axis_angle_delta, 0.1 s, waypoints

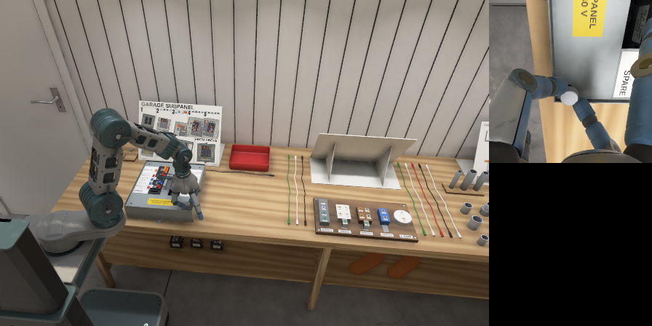R 312 -383 894, -1 0 -100, 71 -70 -1, 17, tips 0 -18 156, 109 0 150, 0 18 156, -98 0 156. Base. Camera -635 -696 1939, 76 6 -65, 9 -100 1

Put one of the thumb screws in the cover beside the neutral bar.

position: 0.0 0.0 -0.5; rotation: 0.14 -0.67 0.73 0.1; gripper: 0.2; thumb: 0.0 0.4 -0.2; index: 0.0 0.0 0.0; middle: 0.0 -0.7 -0.3; ring: 0.0 0.0 0.0
base: 0.0 0.0 0.0
